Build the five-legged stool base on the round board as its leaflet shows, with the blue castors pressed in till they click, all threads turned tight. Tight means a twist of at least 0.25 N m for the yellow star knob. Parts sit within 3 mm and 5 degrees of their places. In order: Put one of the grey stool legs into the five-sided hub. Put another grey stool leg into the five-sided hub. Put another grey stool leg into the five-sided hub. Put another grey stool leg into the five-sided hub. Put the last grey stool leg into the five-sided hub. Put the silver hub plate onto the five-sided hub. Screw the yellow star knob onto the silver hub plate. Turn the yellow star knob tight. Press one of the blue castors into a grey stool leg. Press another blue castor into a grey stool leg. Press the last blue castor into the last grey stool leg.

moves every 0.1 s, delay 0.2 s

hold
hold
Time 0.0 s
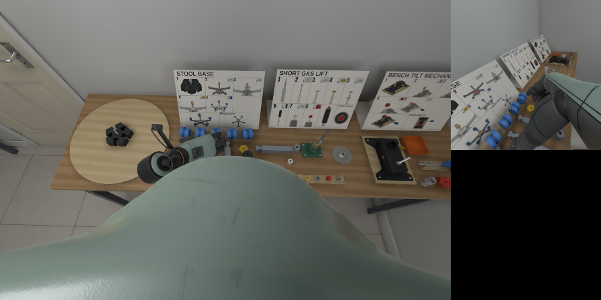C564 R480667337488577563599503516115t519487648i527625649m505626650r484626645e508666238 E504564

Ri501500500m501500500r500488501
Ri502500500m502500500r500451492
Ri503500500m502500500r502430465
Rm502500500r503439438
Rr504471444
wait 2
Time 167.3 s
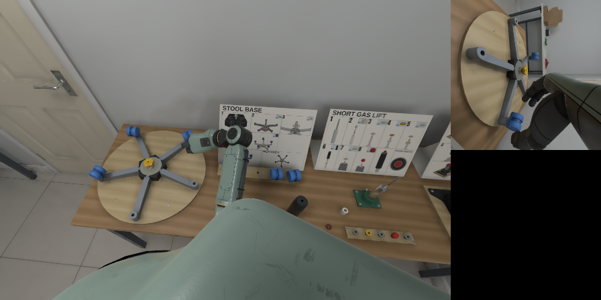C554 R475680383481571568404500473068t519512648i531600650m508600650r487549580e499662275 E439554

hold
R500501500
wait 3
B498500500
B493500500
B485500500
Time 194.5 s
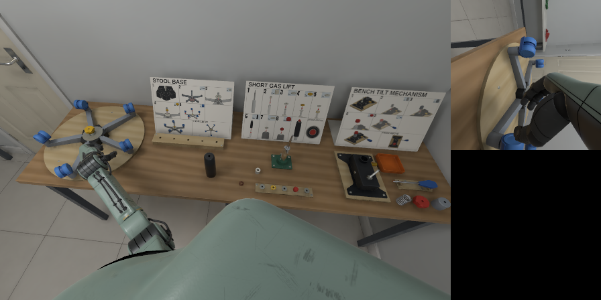C554 R369692380514567573402500519046t519523648i531588650m509589650r487548580e452654275 E439554

hold
B502500500
B509500500
B519500500
B529500500
B537500500
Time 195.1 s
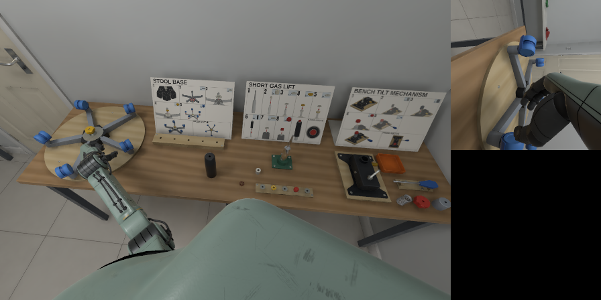C554 R369691380514567573402499519046t519523648i531588650m509589650r487548580e450654276 E439554

B545500499
B551500499
B555500499
B558500499
B560500499
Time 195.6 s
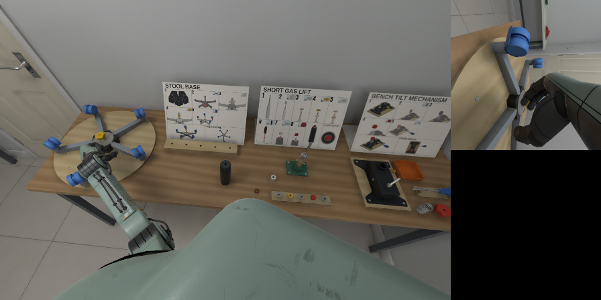C554 R369692380514567573402500519046t519523648i531588650m509589650r487548580e449654276 E439554

B559500499
B555500500
B550500500
B544500499
B537500499
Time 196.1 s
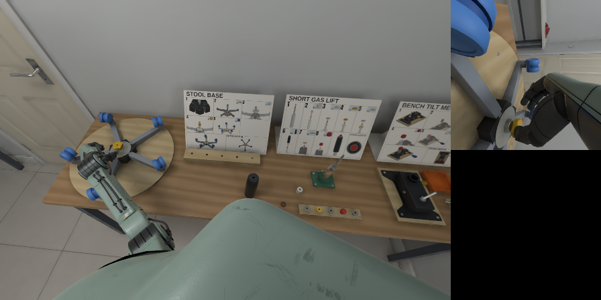C554 R369692380514567573402500519046t519524648i531588650m509589650r487548580e450654276 E439554

B528500500
B519500500
B509500500
hold
hold
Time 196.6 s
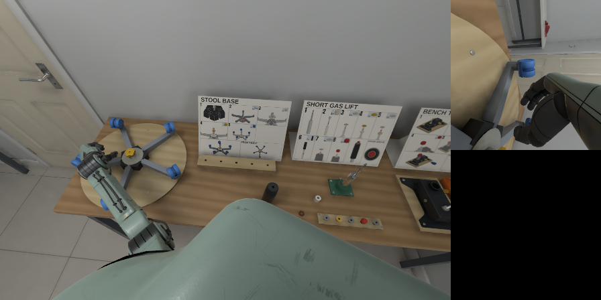C554 R370692380514567573402500519046t519524648i531588650m509589650r487548580e453654274 E439554

hold
hold
R505501505500502500500
R513500510499505500500
R524500517498510501500
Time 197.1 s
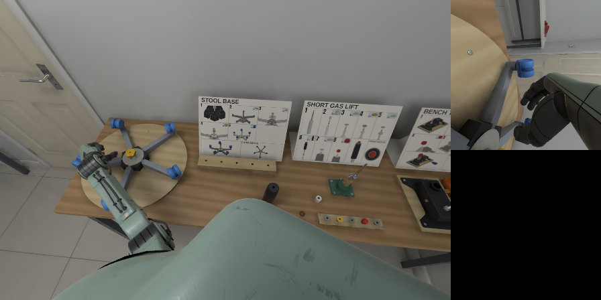C554 R369692380514567573402500519046t519524648i531588650m509589650r487548580e452654275 E439554

R531500524497513501500
R536501528497515501500
R539503529497516501500
R540505528498516501500
R540507527498517501500
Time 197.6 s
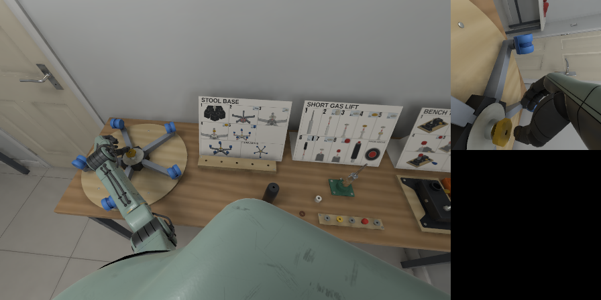C554 R386693391529570565409500541046t519524648i531588650m509589650r487548580e454652280 E439554

R539509525498516501500
R536509523498514501500
R527508517498511501500
R517504511499507500500
R508501504500503500500
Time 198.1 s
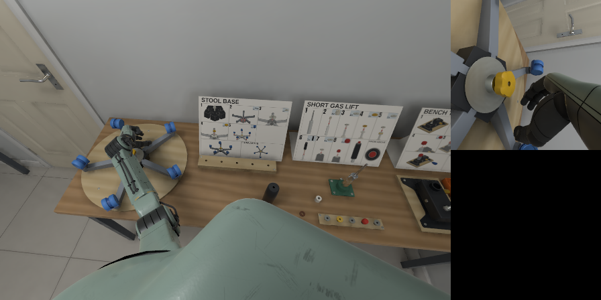C554 R408697405544574551424500565046t519524648i531588650m509589650r487548580e456649288 E439554

hold
hold
R500500500
hold
hold
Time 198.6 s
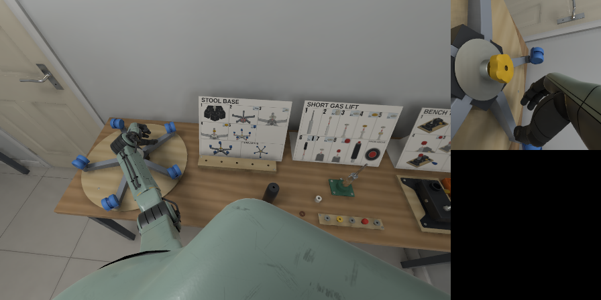C554 R411698406545574549427500568046t519524648i531588650m509589650r487548580e456648288 E439554

R500500500
R500500501
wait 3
R502510501
R504520503500501500500
R505524504
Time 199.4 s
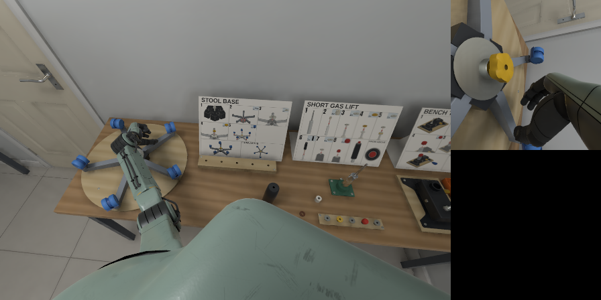C554 R412701407546574549427500568046t519524648i531588650m509589650r487548580e456648289 E439554

R505521505500500500500
R504519504
R503515504
R498509505
R493502507
